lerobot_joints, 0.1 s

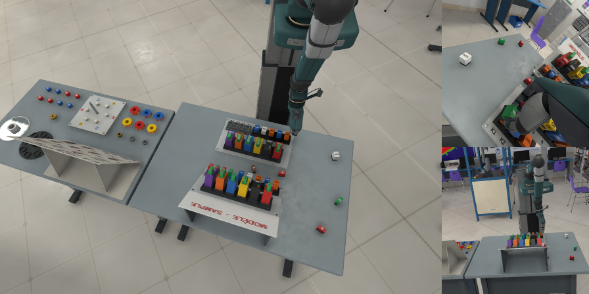R joints 0 60 139 -43 5, 350 18 101, -24 5 -97, 97 -7 -24, 14, tips 15 26 124, 15 64 125, 7 44 63. Torso joints 858. Base. Camera 1026 -186 1044, -51 -10 -86, -11 99 -5
{"j1.pos": 0.0, "j2.pos": 60.4, "j3.pos": 139.4, "j4.pos": -42.7, "j5.pos": 4.9, "grip.pos": 14, "thumb_x.pos": 14.7, "thumb_y.pos": 25.6, "thumb_z.pos": 124.2, "index_x.pos": 15.0, "index_y.pos": 64.4, "index_z.pos": 125.4, "middle_x.pos": 6.8, "middle_y.pos": 44.5, "middle_z.pos": 63.4, "t1.pos": 858.2, "forward.pos": 0.0, "left.pos": 0.0, "turn_left.pos": 0.0}

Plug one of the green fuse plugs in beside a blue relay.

{"j1.pos": 6.2, "j2.pos": 58.2, "j3.pos": 138.0, "j4.pos": -32.7, "j5.pos": 17.4, "grip.pos": 0, "thumb_x.pos": 16.8, "thumb_y.pos": 47.7, "thumb_z.pos": 117.3, "index_x.pos": 18.6, "index_y.pos": 42.4, "index_z.pos": 117.5, "middle_x.pos": 6.8, "middle_y.pos": 44.5, "middle_z.pos": 63.3, "t1.pos": 858.2, "forward.pos": 0.1, "left.pos": 0.0, "turn_left.pos": 0.0}
